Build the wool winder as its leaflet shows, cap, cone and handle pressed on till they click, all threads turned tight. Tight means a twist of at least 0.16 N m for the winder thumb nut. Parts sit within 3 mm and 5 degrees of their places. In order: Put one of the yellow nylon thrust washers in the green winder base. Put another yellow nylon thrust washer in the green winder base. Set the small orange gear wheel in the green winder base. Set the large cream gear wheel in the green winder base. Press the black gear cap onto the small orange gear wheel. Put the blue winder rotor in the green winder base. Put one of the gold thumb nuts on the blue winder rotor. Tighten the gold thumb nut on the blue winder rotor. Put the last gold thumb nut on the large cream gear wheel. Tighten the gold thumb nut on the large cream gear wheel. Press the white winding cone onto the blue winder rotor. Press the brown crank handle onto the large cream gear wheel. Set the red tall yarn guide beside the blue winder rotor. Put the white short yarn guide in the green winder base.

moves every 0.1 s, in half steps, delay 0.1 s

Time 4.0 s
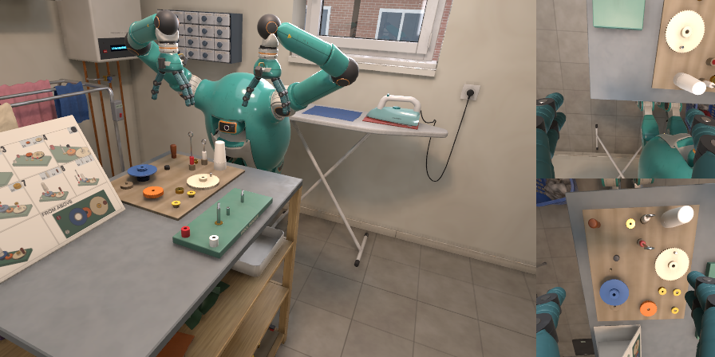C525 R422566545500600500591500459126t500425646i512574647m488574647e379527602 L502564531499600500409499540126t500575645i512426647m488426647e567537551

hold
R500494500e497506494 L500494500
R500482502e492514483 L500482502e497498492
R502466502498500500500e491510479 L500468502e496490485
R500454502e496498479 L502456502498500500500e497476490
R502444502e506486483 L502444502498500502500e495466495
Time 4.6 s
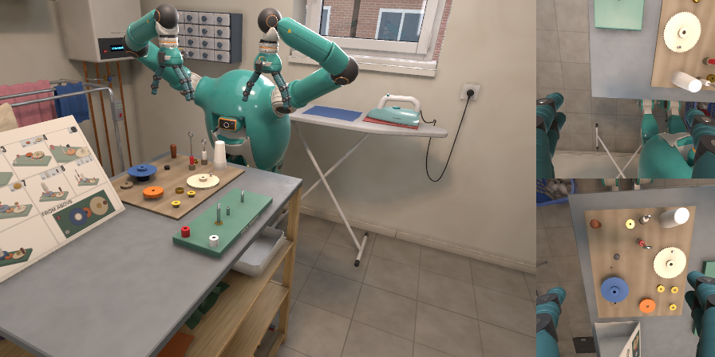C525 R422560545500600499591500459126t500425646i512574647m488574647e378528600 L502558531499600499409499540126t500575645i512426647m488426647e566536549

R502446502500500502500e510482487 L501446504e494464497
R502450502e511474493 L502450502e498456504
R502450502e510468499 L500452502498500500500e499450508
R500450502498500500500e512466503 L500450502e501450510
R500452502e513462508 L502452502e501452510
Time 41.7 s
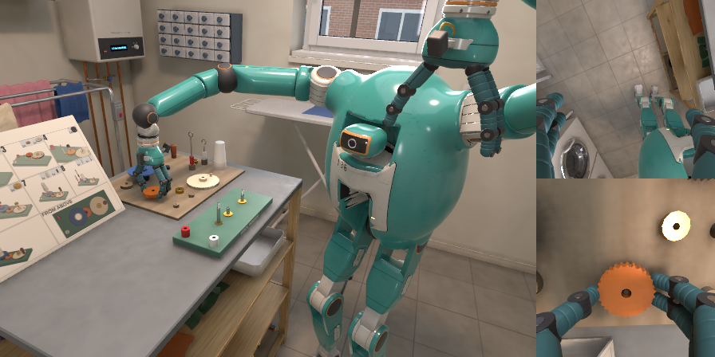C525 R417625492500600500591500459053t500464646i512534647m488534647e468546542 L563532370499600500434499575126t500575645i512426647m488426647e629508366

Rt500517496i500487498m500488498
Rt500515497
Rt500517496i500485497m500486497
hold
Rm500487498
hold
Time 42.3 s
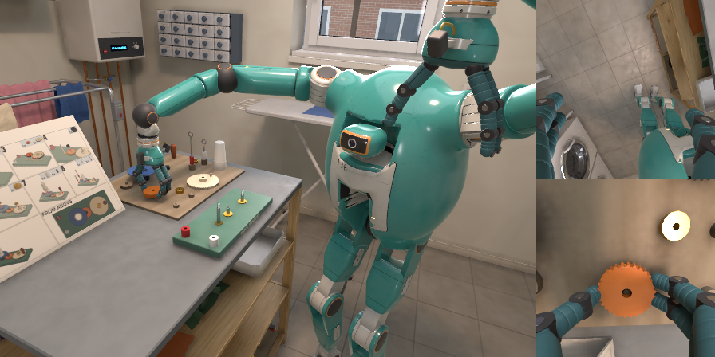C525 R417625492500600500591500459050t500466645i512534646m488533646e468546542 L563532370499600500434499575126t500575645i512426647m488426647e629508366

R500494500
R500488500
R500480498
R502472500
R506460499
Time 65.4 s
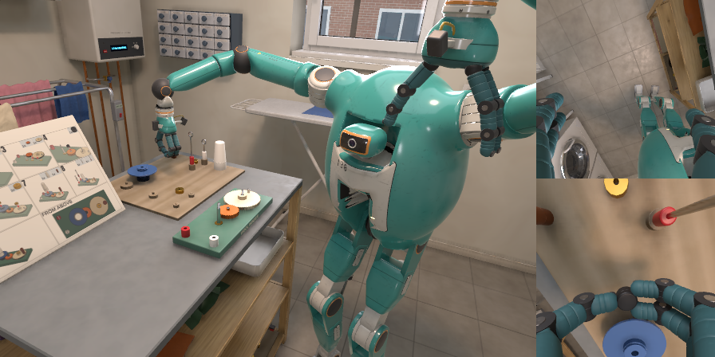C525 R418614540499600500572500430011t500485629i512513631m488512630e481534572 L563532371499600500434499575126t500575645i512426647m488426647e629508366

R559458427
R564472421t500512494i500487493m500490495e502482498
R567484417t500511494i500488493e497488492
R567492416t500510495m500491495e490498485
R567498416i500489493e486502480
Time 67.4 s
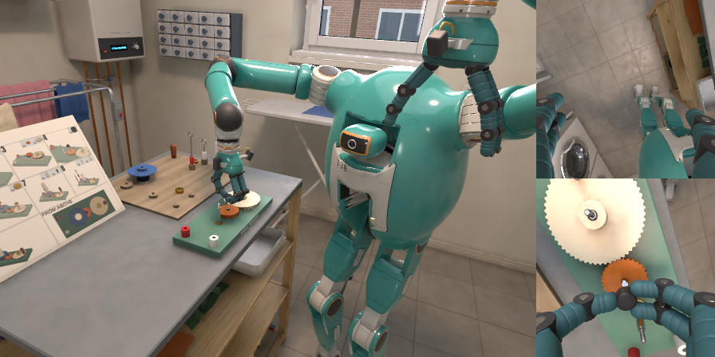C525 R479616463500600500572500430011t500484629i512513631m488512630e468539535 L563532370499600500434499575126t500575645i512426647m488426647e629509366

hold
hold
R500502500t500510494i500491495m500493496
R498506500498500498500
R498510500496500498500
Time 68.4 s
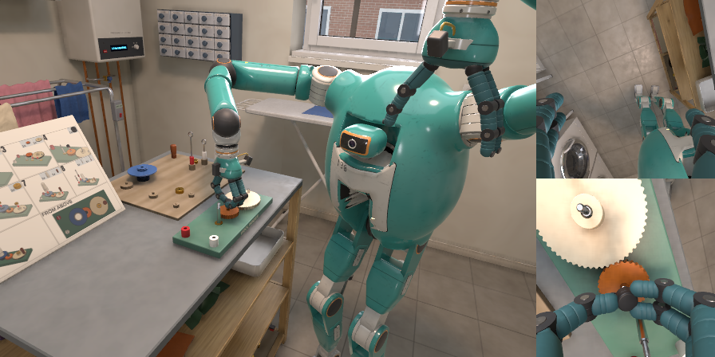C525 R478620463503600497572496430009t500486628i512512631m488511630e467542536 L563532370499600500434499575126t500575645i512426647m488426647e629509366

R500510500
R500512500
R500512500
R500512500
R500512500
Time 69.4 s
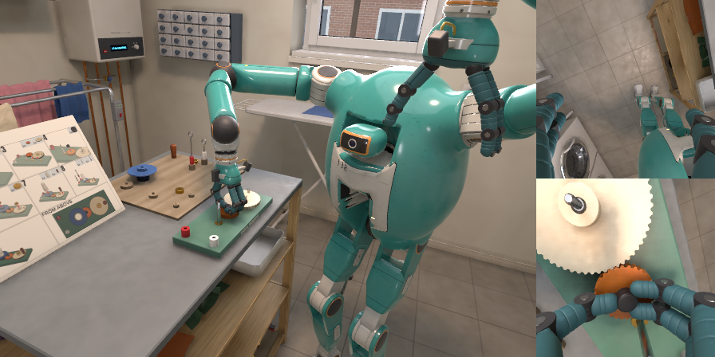C525 R478625463504600495572494431009t500485627i512512630m488511629e468544536 L563532371499600500434499576126t500575645i512426647m488426647e629509366

hold
Rt500513494
hold
hold
R500520502
R500522502
R500524502
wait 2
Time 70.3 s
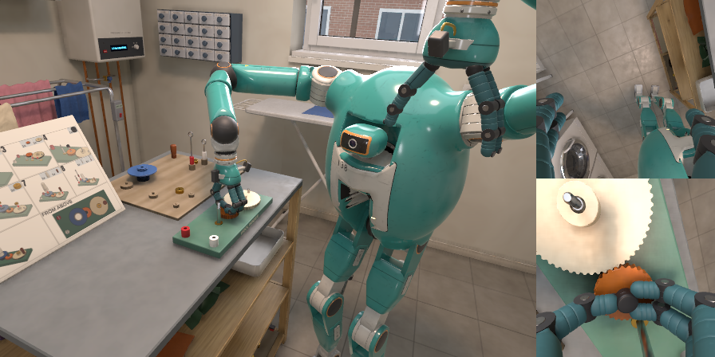C525 R478625463505600495572493431009t500486626i512513629m488510628e468545537 L563532371499600500434499575126t500575645i512426647m488426647e629509366

R500526502
R500528502
hold
R500528502
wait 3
R500508502
R500492502
R500490500
hold
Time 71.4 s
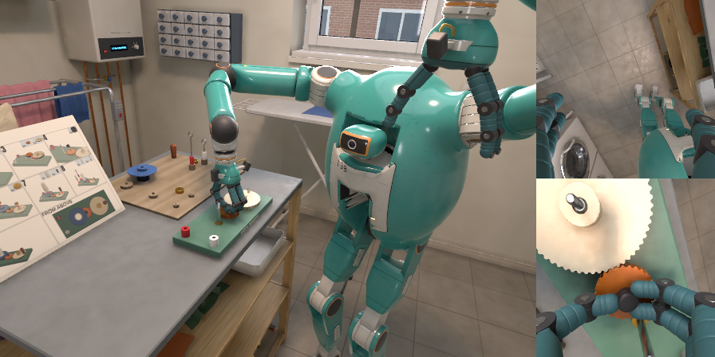C525 R478624463505600496572493430009t500487626i512513630m488511630e467545537 L563532370499600500434499575126t500575645i512426647m488426647e629509366

Rt500510495m500489494
Rt500510496i500487493m500490494
Rt500507497i500489494m500492495
hold
R500504502t500508497m500491495
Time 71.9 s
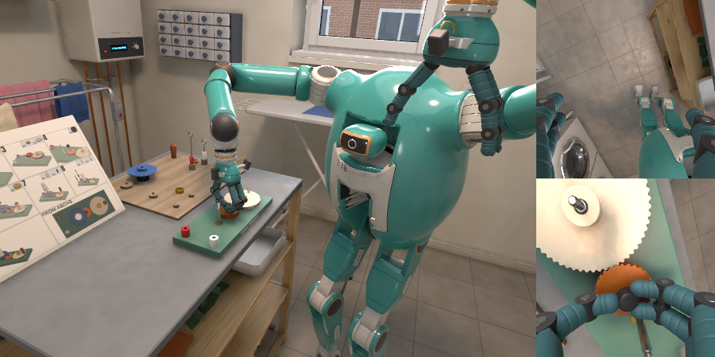C525 R478623463504600496572494431009t500486627i512513631m488511630e467544537 L563532371499600500434499575126t500575645i512426647m488426647e629509366

R500506502m500492495
hold
hold
R500502500
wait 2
R500502500
R500504500t500504498i500494497m500496498
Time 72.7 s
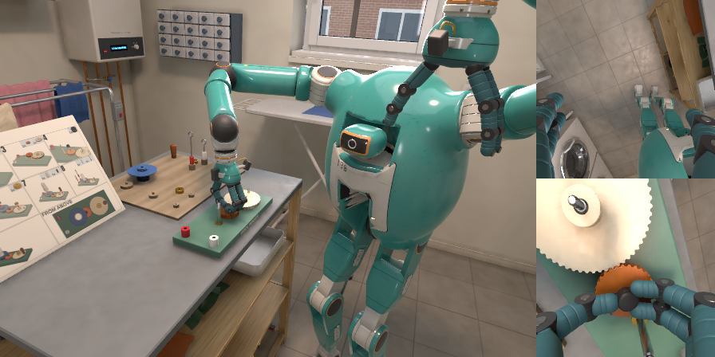C525 R478624463504600496572494430009t500486627i512513631m488511630e467544537 L563532371499600500434499575126t500575645i512426647m488426647e629509366

Rt500500499i500499500m500499500
Rt500499500i500501500m500501500
Rt500498500i500503500m500503500
Rt500497500i500504500m500504500
Rt500496500i500504500m500504500
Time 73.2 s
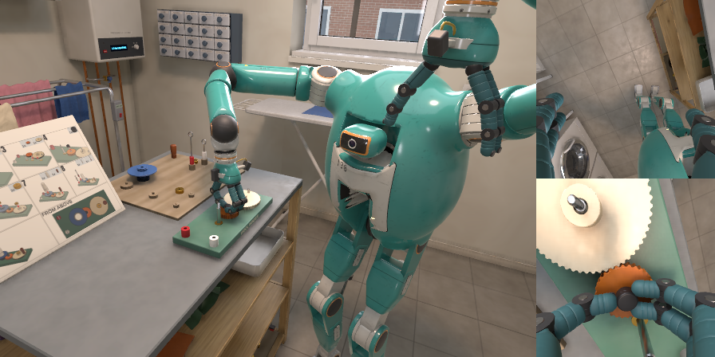C525 R478624463504600496572494431013t500484628i512514631m488512630e467544536 L563532371499600500434499575126t500575645i512426647m488426647e629509366

Ri500504500m500504500
Rt500499501m500504500
hold
Rt500500501
R500500500504500502500t500500501
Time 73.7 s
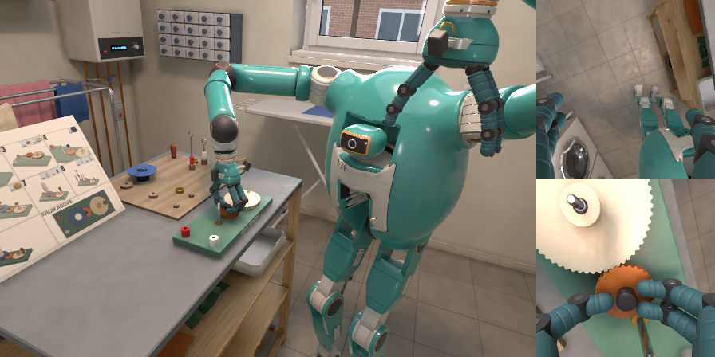C525 R478624463504600496572494430022t500480628i512519631m488518630e467544536 L563532371499600500434499575126t500575645i512426647m488426647e629509366

R502496502507500507500
R502496502507500509500
hold
hold
hold
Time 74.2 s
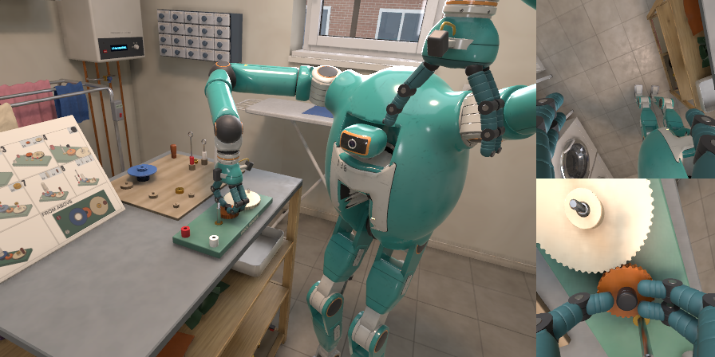C525 R478624464500600500572500430022t500480629i512519631m488519630e467544534 L563532370499600500434499575126t500575645i512426647m488426647e629509366

hold
hold
R500498498
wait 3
Rt500505500i500495499m500495500
hold
Ri500495500m500495500
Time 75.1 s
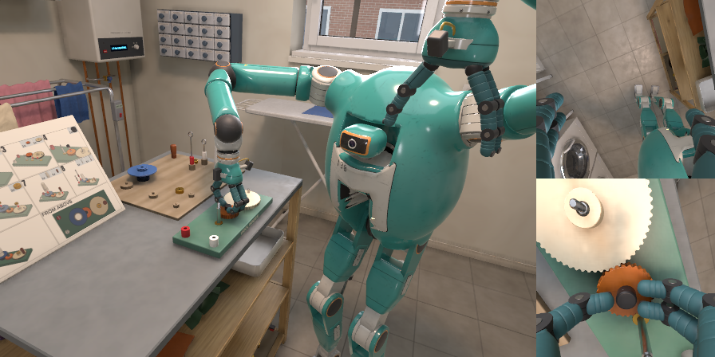C525 R478623463500600500572500430020t500481629i512519631m488518630e467544534 L563532370499600500434499575126t500575645i512426647m488426647e629509366

Rt500498500i500495500m500495500
Ri500495500m500495500
Rt500501499i500499499m500499499
Rt500507496i500498498m500498498
Rt500512494i500495496m500495496
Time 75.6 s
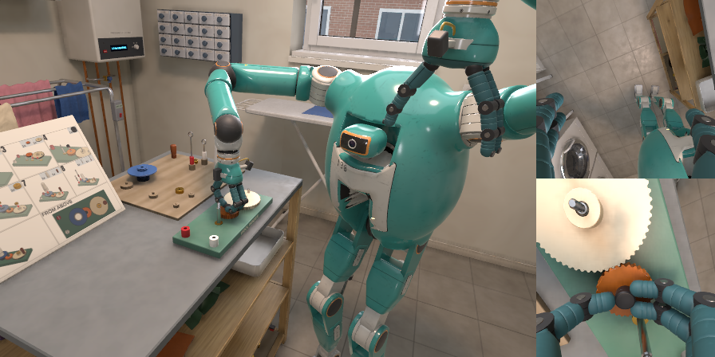C525 R479623463500600500572500430014t500482630i512512631m488512631e467544534 L563532370499600500434499575126t500575645i512426647m488426647e629509366

Rt500511494i500493496m500493496
Rt500510495i500491495m500491495
Rt500510495i500490495
Rm500491496
hold
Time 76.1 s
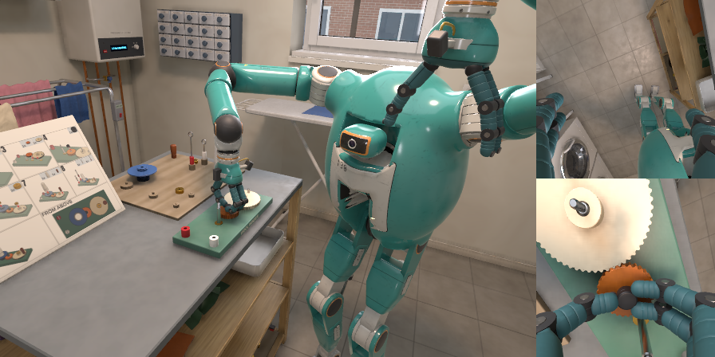C525 R478623463500600500572500430011t500485628i512513630m488512630e467544534 L563532370499600500434499575126t500575645i512426647m488426647e629509366

R500502500t500513492i500488493m500489494
R500508500t500514491i500487493m500488493
R500512500t500515491i500486493
R500516500
R500518502
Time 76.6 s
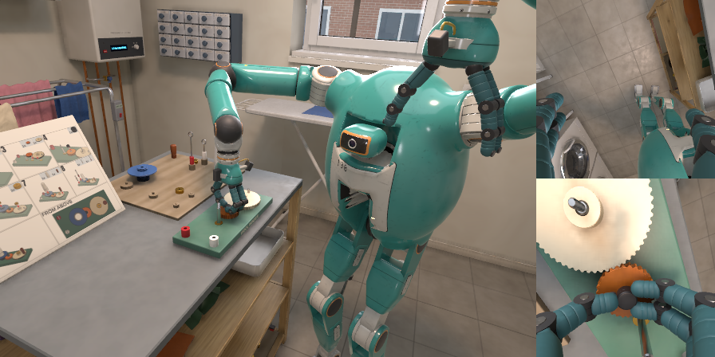C525 R478624463500600500572500430011t500485628i512513630m488512630e467544534 L563532371499600500434499575126t500575645i512426647m488426647e629509366

R500520502
hold
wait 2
R500516502
R500506502
R500494502
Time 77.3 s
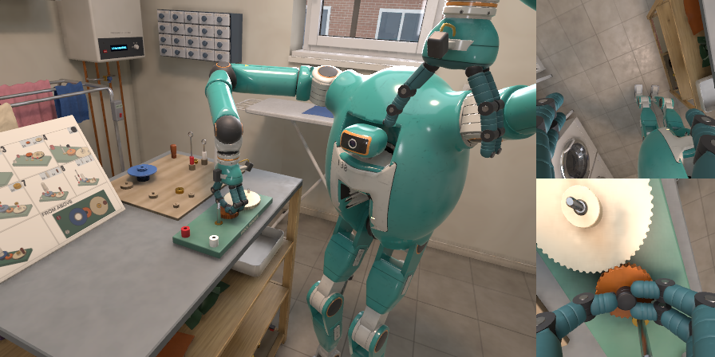C525 R478624463500600499572500430011t500484628i512513630m488512629e467544534 L563532371499600500434499575126t500575645i512426647m488426647e629509366

R500492502
hold
hold
hold
R502498500t500510494i500489494m500490495
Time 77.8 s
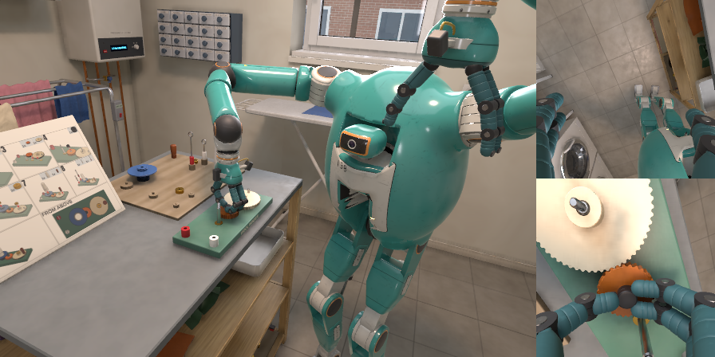C525 R478623463500600500572500430011t500486629i512514631m488512631e467544534 L563532370499600500434499575126t500575645i512426647m488426647e629509366

R502500500t500504498i500496498m500497498
Rt500499500i500501500m500501500
Rt500498500i500502500m500503500
Rt500497500i500504500m500504500
Rt500496499i500505500m500505500
Rt500490500i500509499m500510499
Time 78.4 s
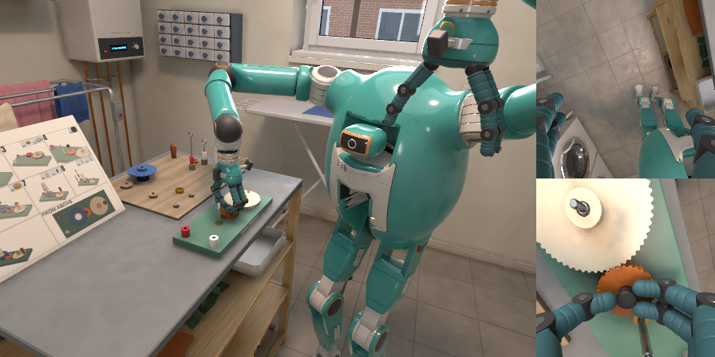C525 R478623463500600500572500430015t500483630i512515631m488515631e467544534 L563532371499600500434499575126t500575645i512426647m488426647e629509366

Rt500493500m500508500
Rt500496500m500505500
Ri500502500
R500498500
R500494500
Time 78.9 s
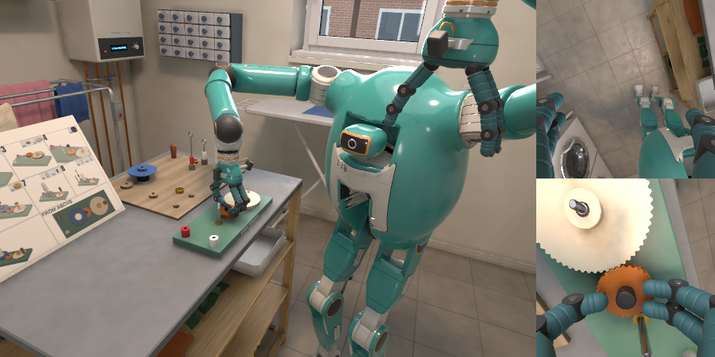C525 R479623463500600500572500430032t500475629i512524631m488523631e467544534 L563532370499600500434499575126t500575645i512426647m488426647e629509366

R500486500
R500478500
R498468504t500493500i500507500m500507500
R491458507502502500500m500508500
R474452517500506500500
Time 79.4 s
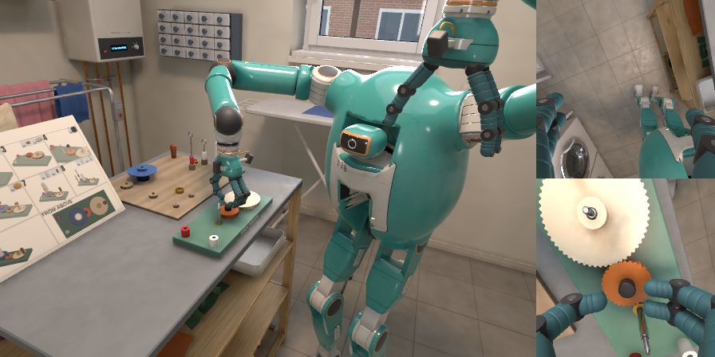C525 R478617464500600500572500430038t500472629i512527631m488526631e467542535 L563532370499600500434499575126t500575645i512426647m488426647e629509366

R447456538500510500500
R425468555500514500500
R414484564500516500500e515480558
R409496567500516500500e514488550
R409500565500518500500e513492544
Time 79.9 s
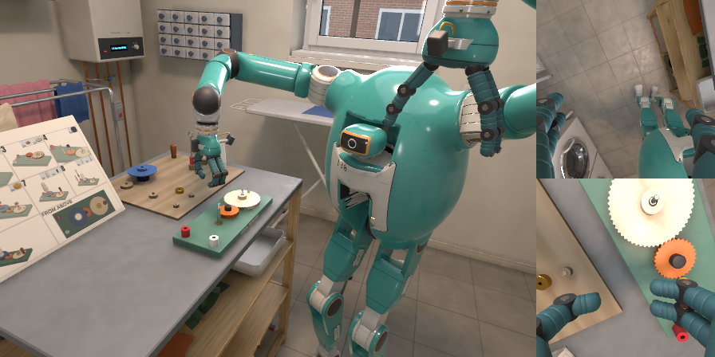C525 R461608477500600500563500422046t500468629i512531631m488531631e470535547 L563532371499600500434499575126t500575645i512426647m488426647e629509366

R411504566500518500500e512496536
R409498565500516500500
R409498567502516500500
R411502566502518500500
R409502565500518502500
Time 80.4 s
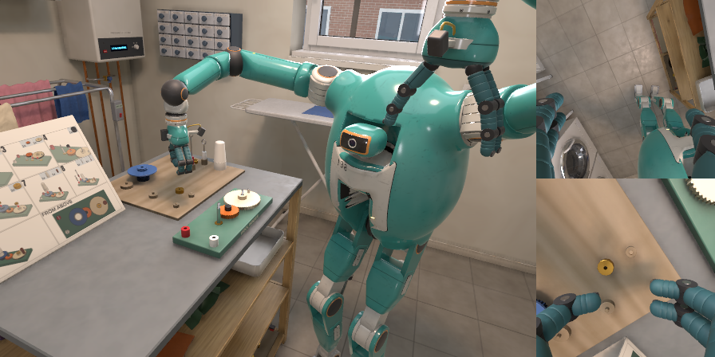C525 R436609495501600500550500413046t500468629i512531631m488531631e473534557 L563532371499600500434499575126t500575645i512426647m488426647e629508366

R410500563500516502500
R412500564500518500500
R411500566500518500500e490510481
R414504562502516502500e488512470
R419508556502516502500
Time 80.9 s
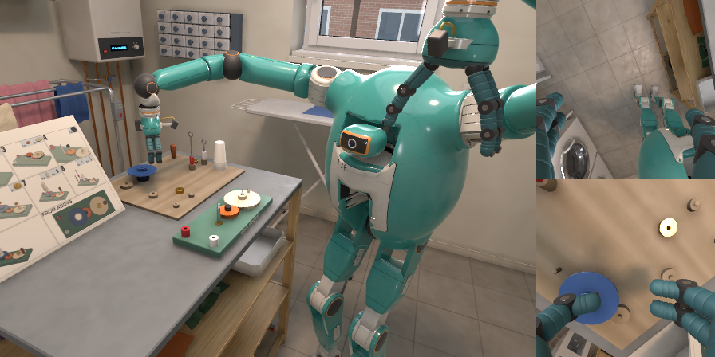C525 R412609513501600500535500406046t500468629i512531631m488531631e472537556 L563532370499600500434499575126t500575645i512426647m488426647e629509366

R434510546500512502500
R460518529500508502500
R480518514
hold
hold
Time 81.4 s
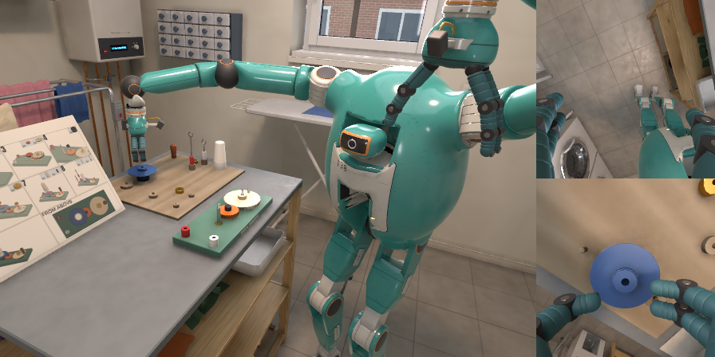C525 R400612522500600500527500404046t500468629i512531631m488531631e469543547 L563532370499600500434499575126t500575645i512426647m488426647e629509366

hold
R500508502t500500501i500499500m500499500
R500520502t500502500i500497499m500497499
R500536500t500500501i500499500m500499500
R500542500t500504499i500496499m500496499
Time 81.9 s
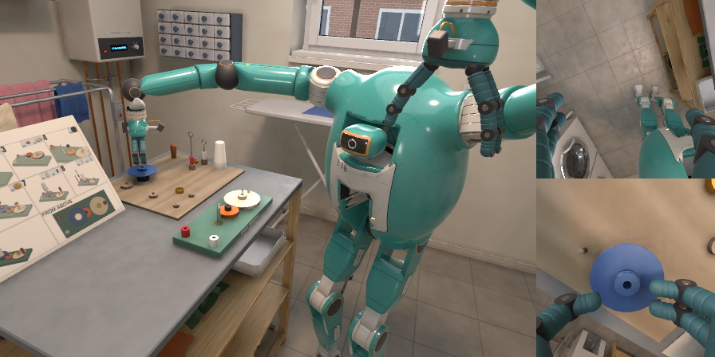C525 R400615522500600500527500404044t500468630i512529630m488530631e469544547 L563532370499600500434499575126t500575645i512426647m488426647e629509366

R502538500t500501499i500500501m500500501
R500522500i500501500m500501500
R500510500t500499500m500501500
Ri500501500
hold
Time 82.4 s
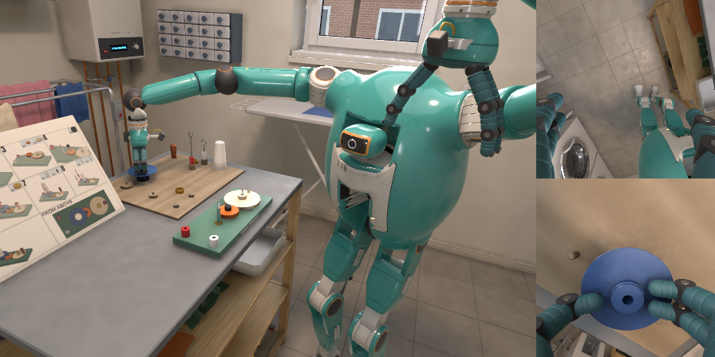C525 R400622522500600500527500404043t500469629i512529630m488529631e469548546 L563532370499600500434499575126t500575645i512426647m488426647e629509366

Rt500505500i500496500m500496500
Rt500513500i500488500m500488500
Ri500488500m500488500
R500500500t500499500i500500499m500500499
Rt500500498i500500498m500500498
Rt500504496i500497497m500497497
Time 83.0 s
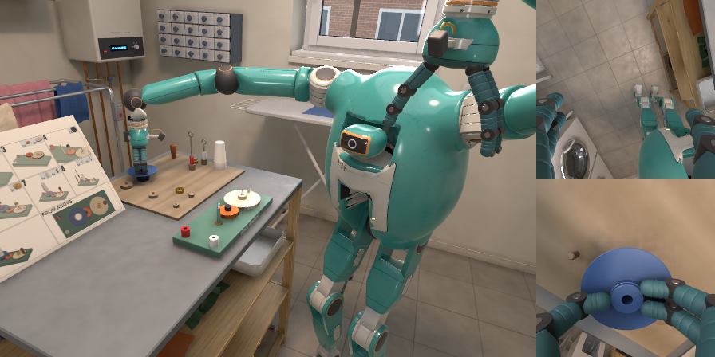C525 R400622522500600500527500404029t500477630i512522630m488523631e469548546 L563532370499600500434499575126t500575645i512426647m488426647e629509366

Rt500508496i500494497m500493497
Rt500505498i500495499m500495499
Rt500506499i500494499m500493499
Rt500507498m500493498
Rt500508497i500493498m500492497
hold
R500496500
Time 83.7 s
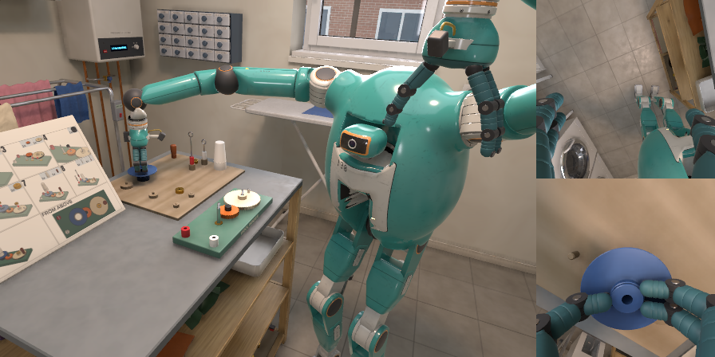C525 R400622522500600500527500404026t500478629i512521630m488522630e469548546 L563532370499600500434499575126t500575645i512426647m488426647e629509366

R500488500
R500476500
R500466500
R502454498
R507444493
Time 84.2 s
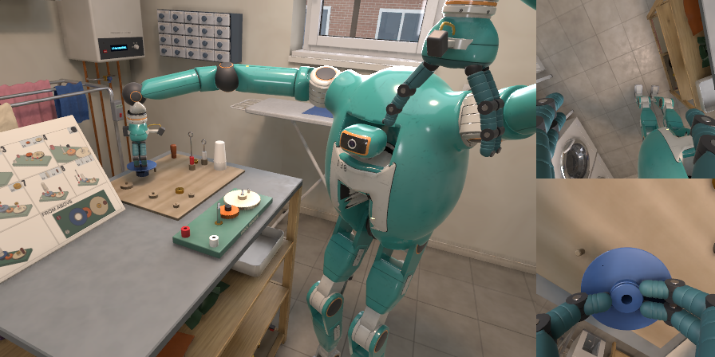C525 R400616522499600500527500404026t500478629i512521630m488521630e469546547 L563532371499600500434499575126t500575645i512426647m488426647e629509366

R521430478e508454517
R539424462
R557434449
R570454436
R575472431
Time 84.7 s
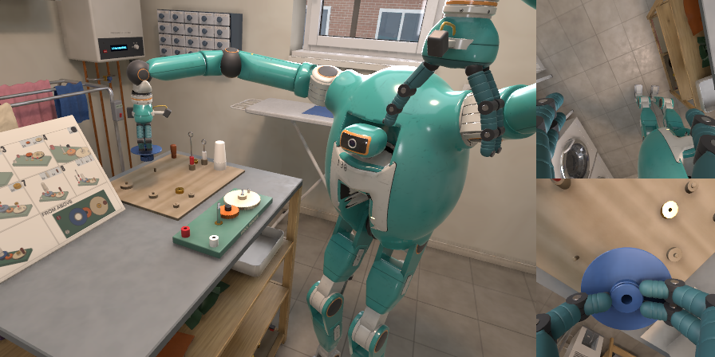C525 R410599513499600500527500404026t500478629i512521630m488521630e472535553 L563532370499600500434499575126t500575645i512426647m488426647e629508366

R577484427500500498500
R580492425
R580498425e497488488
R580500425
R578500425
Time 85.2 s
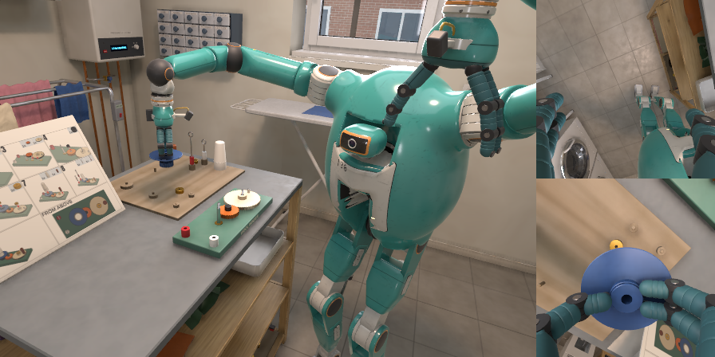C525 R431596492499600500527501404026t500478629i512521630m488521630e473531554 L563532370499600500434499575126t500575645i512426647m488426647e629509366

R580500425
R579500427
R579500427
R577500427e490496448
R580500425500500498500
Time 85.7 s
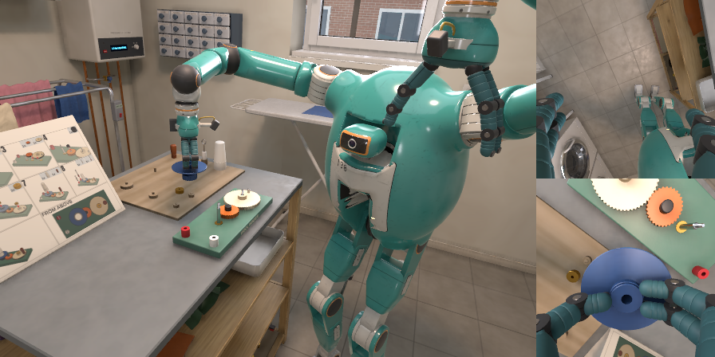C525 R453596472499600500527501404026t500478629i512521630m488521630e470531545 L563532371499600500434500575126t500575645i512426647m488426647e629509366

R577500427
R571504432
R564510439
R545516461
R523518479
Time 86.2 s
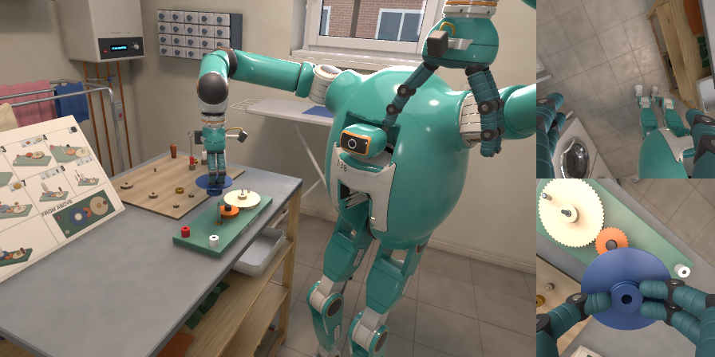C525 R472597454500600501527501404026t500478629i512521630m488521630e468532529 L563532370499600500434500575126t500575645i512426647m488426647e629509366

R507512493
hold
hold
R500500500
R500502500
R500506500
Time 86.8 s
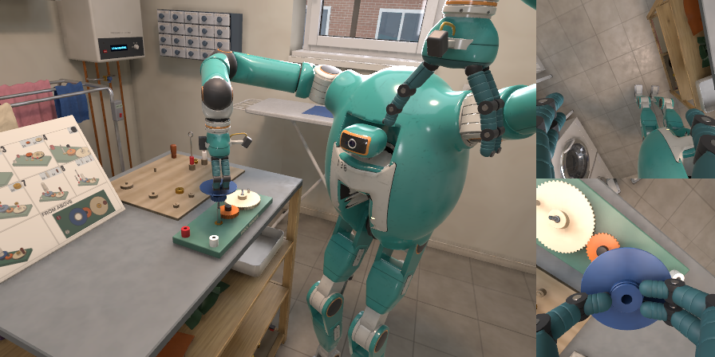C525 R473600452500600500527500404026t500478629i512521630m488521630e468534526 L563532370499600500434499575126t500575645i512426647m488426647e629509366

R500508500502500500500
R500510500
R500510500
R500512500
R500512500
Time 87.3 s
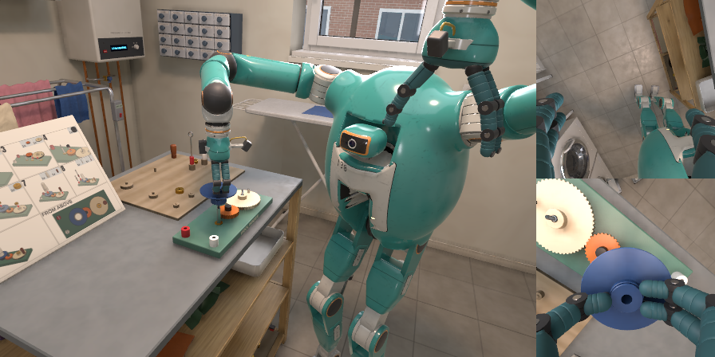C525 R473602452500600501527501404026t500478629i512521630m488521630e468535525 L563532370499600500434499575126t500575645i512426647m488426647e629509366

R498512500
R498510500
R500510500
R502510500
R502512500
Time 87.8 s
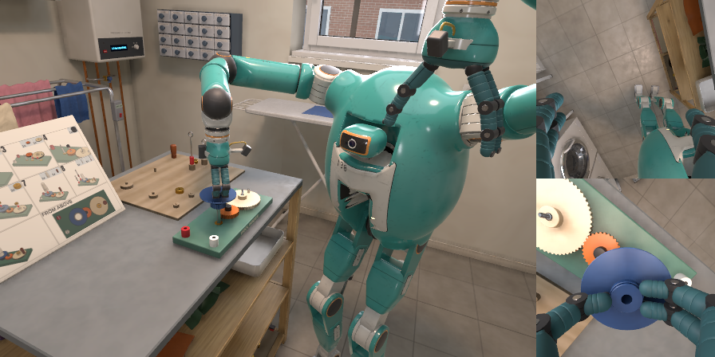C525 R473605452500600501527501404026t500478629i512521630m488521630e468536525 L563532370499600500434499575126t500575645i512426647m488426647e629509366

R500512500
R500512500
R500510500
R500510500
R500512500
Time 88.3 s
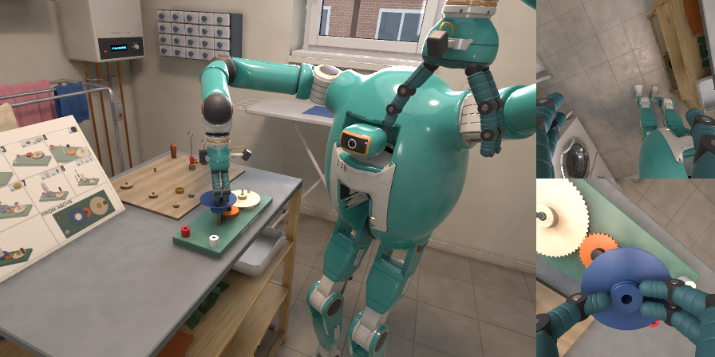C525 R473608452500600501527501404026t500478629i512521630m488521630e468538525 L563532370499600500434499575126t500575645i512426647m488426647e629509366

R500512500
R500510500
R500510500
R500510500
R500512500
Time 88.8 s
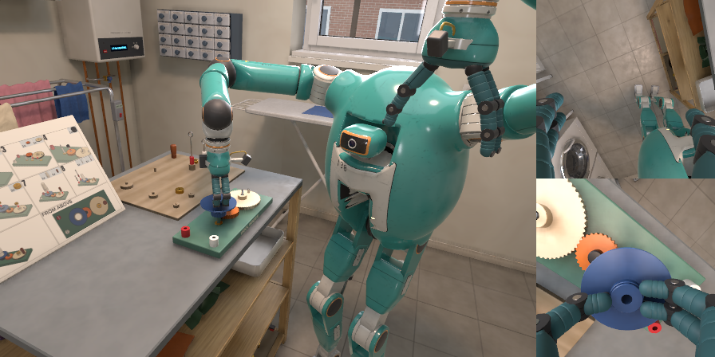C525 R473612452500600501527501404026t500478629i512521630m488521630e467540524 L563532370499600500434499575126t500575645i512426647m488426647e629509366

R500512500
R500510500
R500510500
R500510500
R500512500
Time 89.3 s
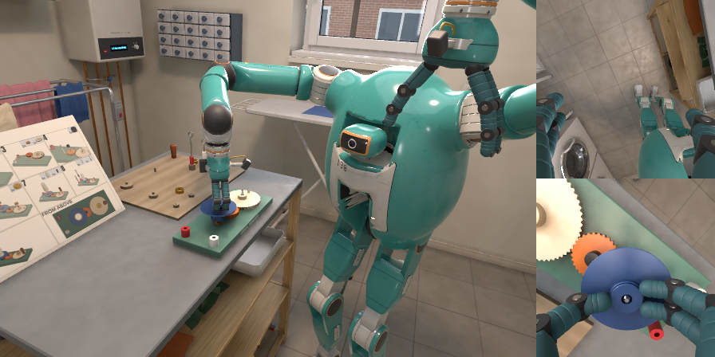C525 R473615452500600501527501404026t500478629i512521630m488521630e467541524 L563532370499600500434499575126t500575645i512426647m488426647e629509366

R500512500
R500510500
R500510500
R500510500
hold
